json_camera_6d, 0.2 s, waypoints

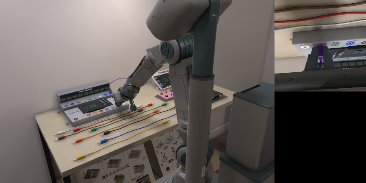R -100 63 1203, -37 42 83, -84 25 -49, 11. Base. Camera 570, -5 -92 -39
{"arm": {"position": [-0.100, 0.063, 1.203], "rotation": [0.410, 0.875, -0.258, -0.835, 0.247, -0.491], "gripper": 0.011}, "base": [0.000, 0.000, 0.000]}

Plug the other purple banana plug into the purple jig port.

{"arm": {"position": [-0.100, 0.062, 1.203], "rotation": [0.414, 0.872, -0.262, -0.836, 0.250, -0.489], "gripper": 0.000}, "base": [0.000, 0.000, 0.000]}
